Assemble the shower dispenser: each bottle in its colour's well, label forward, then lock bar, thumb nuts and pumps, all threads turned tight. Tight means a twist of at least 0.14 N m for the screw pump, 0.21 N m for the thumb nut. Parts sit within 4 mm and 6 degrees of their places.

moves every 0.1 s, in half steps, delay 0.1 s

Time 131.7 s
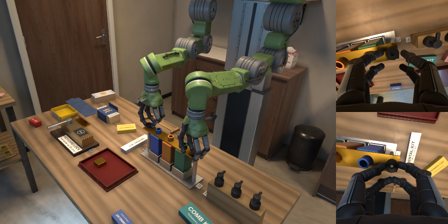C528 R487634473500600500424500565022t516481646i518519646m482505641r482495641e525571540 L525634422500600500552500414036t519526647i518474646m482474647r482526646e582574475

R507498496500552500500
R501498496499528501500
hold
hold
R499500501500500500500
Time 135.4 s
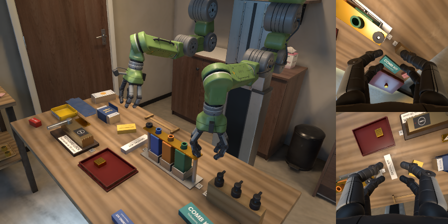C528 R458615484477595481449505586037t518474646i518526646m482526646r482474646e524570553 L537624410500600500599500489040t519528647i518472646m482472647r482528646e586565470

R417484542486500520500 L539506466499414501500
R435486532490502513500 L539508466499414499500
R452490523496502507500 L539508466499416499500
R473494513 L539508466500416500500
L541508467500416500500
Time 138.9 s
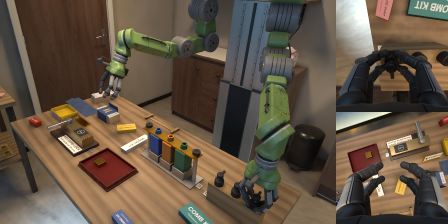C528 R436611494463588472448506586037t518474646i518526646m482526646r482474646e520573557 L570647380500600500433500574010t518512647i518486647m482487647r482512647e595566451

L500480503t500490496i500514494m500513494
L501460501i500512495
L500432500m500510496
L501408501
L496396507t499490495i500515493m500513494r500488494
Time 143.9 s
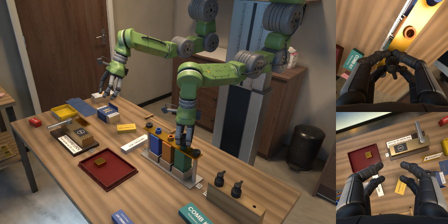C528 R436611494463588472448506586037t518474646i518526646m482526646r482474646e520573557 L519631434499600500545500590002t520508645i518490645m482492645r482509645e581571481

L501502501500614500500
L503500503500612500500
L503500503500612500500
L501500501500612500500
L501500501500612500500
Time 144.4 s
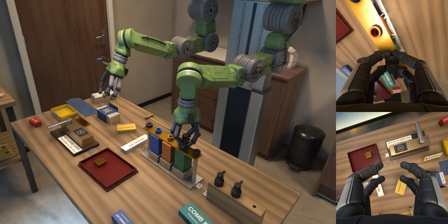C528 R436611494463588472448506586037t518474646i518526646m482526646r482474646e520573557 L519631434500600500599500516002t520508645i518490645m482492645r482509645e581574480

L501500501500612500500
L503500500500612500500
L501500501500612500500
L501500501500612500500
L501500501499612501500
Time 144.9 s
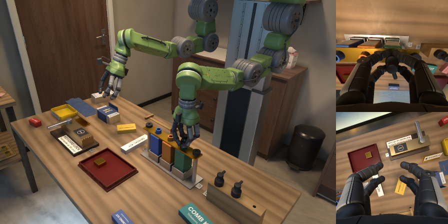C528 R436611494463588472448506586037t518474646i518526646m482526646r482474646e520573557 L519631434500600500563500422002t520508645i518490645m482492645r482509645e580579480

L503500500499612501500
L504500501500612500500
L501500501500612500500
L501498501499612501500
L501498501499612501500
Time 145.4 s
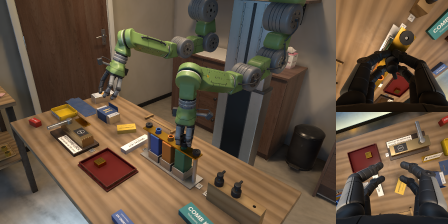C528 R436611494463588472448506586037t518474646i518526646m482526646r482474646e520573557 L519631434500600500464500407002t520508645i518490645m482492645r482509645e580583480

L501498501500612500500
L501498501500610500500
L501498501500594500500
L501498501500570500500
L501498501500540500500
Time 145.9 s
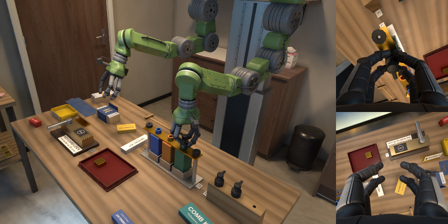C528 R436611494463588472448506586037t518474646i518526646m482526646r482474646e520573557 L519631434500600500401500486002t520508645i518490645m482492645r482509645e579587479

Le494530494
hold
Le497522494
hold
hold
Li500517492r500485493
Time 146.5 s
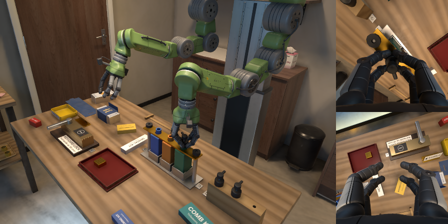C528 R436611494463588472448506586037t518474646i518526646m482526646r482474646e520573557 L519631434500600500400500497002t520508645i518490645m482492645r482509645e579588479

L503498500500498500500t499494497i500511495m500509495r500491496
L503498500500492500500t499506500i500498499m500496500r500503500
L501498501499484501500t499513501i500489501m500487501r500512501
L503498503499464501500t499513501i500488501m500486501r500513501
L503498503501440501500t499511501i500488502m500486502r500512502
L503500500501416501500t499503500i500494501m500493501r500505501
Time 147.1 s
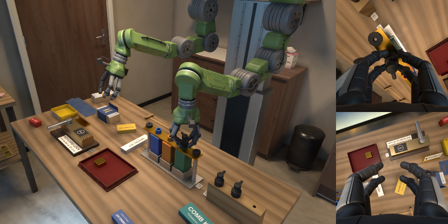C528 R436611494463588472448506586037t518474646i518526646m482526646r482474646e520573557 L519631434500600499402500482021t519519646i518482646m482483646r482518646e579588479

L503498500500400500500i500499500m500499500r500501500
L501498501500394500500r500499500
L501498501500392500500t500499500m500502500
L501500501500392500500
L501500501500392500500
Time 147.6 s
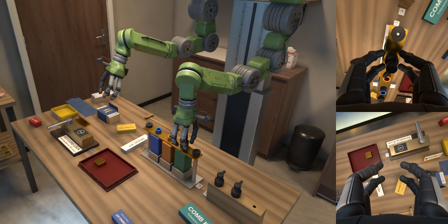C528 R436611494463588472448506586037t518474646i518526646m482526646r482474646e520573557 L519631434500600500453500412029t518522646i518477647m482477646r482523647e580583480

L501498501500392500500
L504498501500390500500
L504498501500390500500
L501498501500392500500e497488497
L501498501500392500500
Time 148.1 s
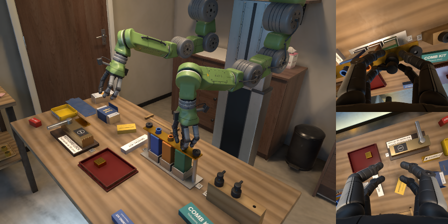C528 R436611494463588472448506586037t518474646i518526646m482526646r482474646e520573557 L519631434500600500560500420028t518522646i518477647m482478647r482522647e581578480

L501500501500392500500
L501498501500392500500
L503498500500390500500
L503498500500390500500
L501500501500394500500
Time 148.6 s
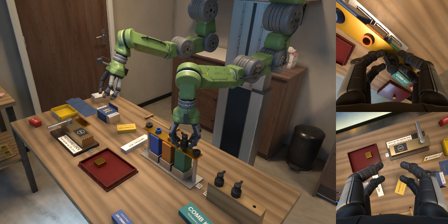C528 R436611494463588472448506586037t518474646i518526646m482526646r482474646e520573557 L519631434501600500600499499028t518522646i518477647m482478647r482522647e581574480

L501500501499410501500
L503498503499430501500
L504498501500460500500
hold
hold
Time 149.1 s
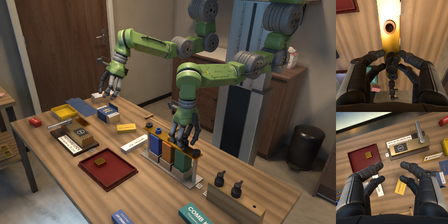C528 R436611494463588472448506586037t518474646i518526646m482526646r482474646e520573557 L519631435500600500575500566028t518522646i518477647m482478647r482522647e581570480

Lt500498500i500503500m500503500r500497500
Lt500495500i500505500m500505500r500495500
L501498501i500505500m500505500r500495500
L501498501500502500500t500495500i500505500m500505500r500495500
Lt500495500i500505500m500505500r500495500
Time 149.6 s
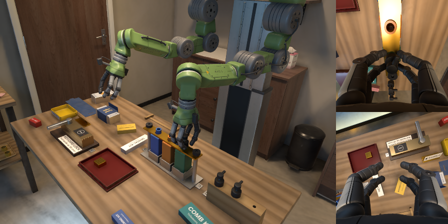C528 R436611494463588472448506586037t518474646i518526646m482526646r482474646e520573557 L519631434500600500575499566018t518517646i518483647m482483647r482517647e581570480

L501500501500504500500i500505500m500505500r500495500
L501500501499506501500t500496500i500505500m500505500r500494500
L501498501499510501500t500495500i500505500m500502500r500497500
L504498501500526500500t500501500i500506500m500500499r500500499
L503500500500548500500i500506499m500500499
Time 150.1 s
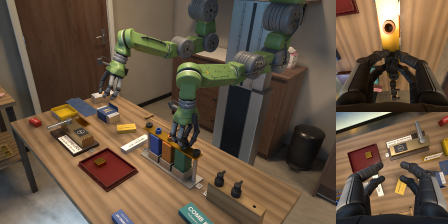C528 R436611494463588472448506586037t518474646i518526646m482526646r482474646e520573557 L519631434500600500582500557008t518512647i518488647m482487647r482513647e581571481

L501500501500576500500i500507499
L501500501500598500500t500495498i500506497m500505498r500494498
L503498500500608500500t500490497i500512494m500512496r500485495
L503498500500610500500t500485494i500519490m500518492r500479491
L501498501500610500500t500486494i500520490m500518492r500479491
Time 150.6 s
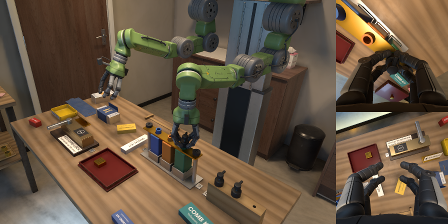C528 R436611494463588472448506586037t518474646i518526646m482526646r482474646e520573557 L519631434500600500596500473002t519510646i518491646m482490645r482512646e581575480

L501498501500610500500i500519490
L501498501500610500500
L501498501500610500500
L501498501500610500500
L503496500500612500500
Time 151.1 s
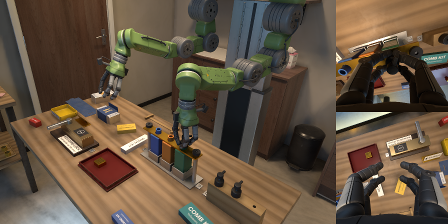C528 R436611494463588472448506586037t518474646i518526646m482526646r482474646e520573557 L519632434500600500526500403000t519508645i518492646m482491645r482511646e580579480

L503496500500612500500
L501498501500610500500
L501498501500610500500
L503496503500610500500
L503496503499610501500
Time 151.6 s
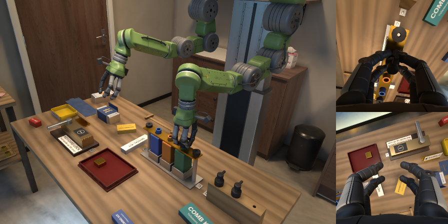C528 R436611494463588472448506586037t518474646i518526646m482526646r482474646e520573557 L519632434500600500438500422000t519508645i518492646m482491645r482511646e580582480

L501498501499608501500
L501496501500592500500
L501496501500572500500
L501496501500540500500t499492496i500516492m500514494r500484493
L501496501500514500500t499494497i500513494m500511495r500487494
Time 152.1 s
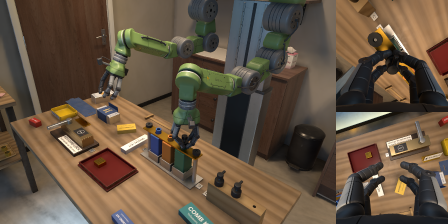C528 R436611494463588472448506586037t518474646i518526646m482526646r482474646e520573557 L519632434500600500400500493000t519508645i518492646m482491645r482511646e580586480

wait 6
L501494501
hold
hold
Lt499495498i500511495m500509496r500489495
Lt499502500i500501498m500501499r500497498
L501496501500496500500t499510501i500490500m500491501r500507500
L501496501500494500500t499512501i500487500m500489501r500510500
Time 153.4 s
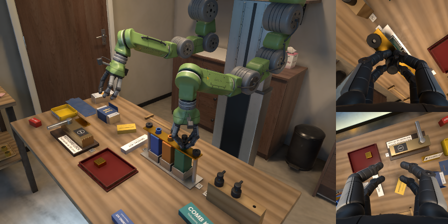C528 R436611494463588472448506586037t518474646i518526646m482526646r482474646e520573557 L519632434500600500400500495003t519510646i518491646m482489646r482512646e580586479

L503496503500486500500t500512501i500487501m500488501r500511501
L504500501500474500500t500506500m500493500r500507500
L504500501500452500500t500501500i500497500m500498500r500502500
L501500501500430500500
L501500501500408500500i500501500
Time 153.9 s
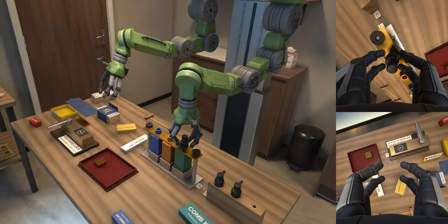C528 R436611494463588472448506586037t518474646i518526646m482526646r482474646e520573557 L519631434500600500404500473030t518523647i518477647m482477646r482523646e580585479

L501500501500392500500
L503498503500384500500
L501498501500384500500
L501498501500384500500
L503498500500384500500
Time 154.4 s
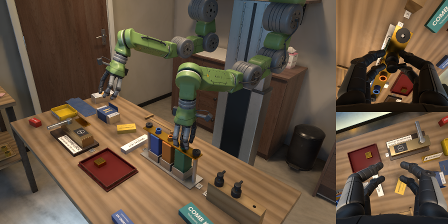C528 R436611494463588472448506586037t518474646i518526646m482526646r482474646e520573557 L519631434500600500480500402028t518522647i518478647m482478647r482522646e580579480

L503498500500384500500
L503500500500384500500
L503500503500384500500
L503498503500384500500
L501498501500384500500
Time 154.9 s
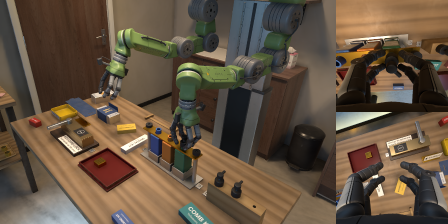C528 R436611494463588472448506586037t518474646i518526646m482526646r482474646e520573557 L519631434500600500578500437028t518522647i518478647m482478647r482522646e581573480

L503498500500384500500
L501498501500384500500
L501498501500384500500
L501498501500384500500
L503498500500384500500
